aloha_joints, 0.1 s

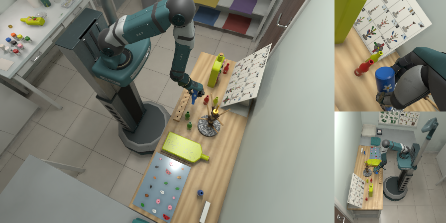R joints -16 54 134 -45 -4, 436 120 192, 0 -4 -100, 95 32 -1, 28, tips 15 25 125, 21 68 125, 4 67 125. Torso joints 858. Base. Camera 550 -421 1163, -21 35 -91, 91 41 -6
[-0.275, 0.949, 2.336, -0.777, -0.066, 0.29, 0.015, 0.025, 0.125, 0.021, 0.068, 0.125, 0.004, 0.067, 0.125, 0.858, 0.000, 0.000, 0.000]

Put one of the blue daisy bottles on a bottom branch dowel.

[-0.156, 0.867, 2.345, -0.651, 0.116, 0.13, 0.016, 0.036, 0.122, 0.021, 0.060, 0.123, 0.004, 0.064, 0.124, 0.858, 0.000, 0.000, 0.000]
